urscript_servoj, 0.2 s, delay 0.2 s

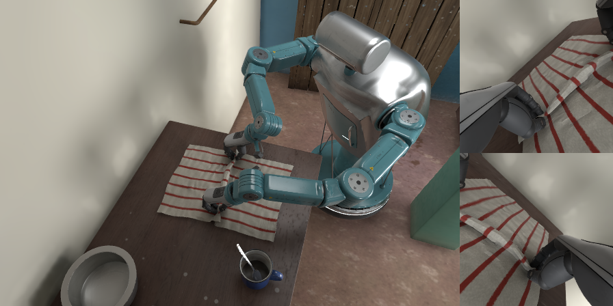R joints 131 -4 -100 72 -106 104 -61, 656 -2 14, 1 -1 -100, 67 -74 2, 0, tips 16 41 122, 21 54 124, 4 55 124. L joints 114 24 -72 54 84 -65 -10, 795 158 13, 2 -1 -100, -79 61 -2, 0, tips 16 -39 122, 21 -54 124, 5 -54 123. Torso joints 24. Camera 925 627 903, -23 -58 -78, -90 43 -5
servoj([2.2836, -0.0667, -1.7438, 1.2631, -1.8460, 1.8171, -1.0625]) # right
rq_move(255) # right
set_thumb([0.016, 0.041, 0.122]) # right
set_index([0.021, 0.054, 0.124]) # right
set_middle([0.004, 0.055, 0.124]) # right
servoj([1.9863, 0.4261, -1.2525, 0.9492, 1.4690, -1.1282, -0.1783]) # left
rq_move(254) # left
set_thumb([0.016, -0.039, 0.122]) # left
set_index([0.021, -0.054, 0.124]) # left
set_middle([0.005, -0.054, 0.123]) # left
set_torso([0.024])

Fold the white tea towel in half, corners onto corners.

servoj([2.2862, -0.0676, -1.7422, 1.2575, -1.8417, 1.8182, -1.0699]) # right
set_thumb([0.017, 0.047, 0.120]) # right
set_index([0.021, 0.049, 0.122]) # right
set_middle([0.004, 0.052, 0.123]) # right
servoj([1.9875, 0.4262, -1.2524, 0.9486, 1.4685, -1.1337, -0.1787]) # left
rq_move(255) # left
set_thumb([0.017, -0.046, 0.120]) # left
set_index([0.021, -0.047, 0.122]) # left
set_middle([0.005, -0.052, 0.124]) # left
